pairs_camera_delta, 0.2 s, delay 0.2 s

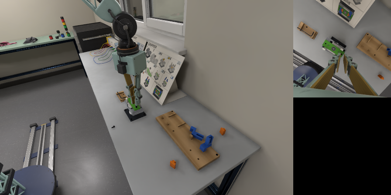R -55 11 725, 8 81 58, 80 30 -52, 14. Base. Camera 557, -8 -81 -58

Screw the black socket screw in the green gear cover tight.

position x=+0 y=+2 z=-2 rotation rx=-2.4 ry=-25.1 rz=-18.4 | base forward=+0 left=+0 turn_left=+0.0
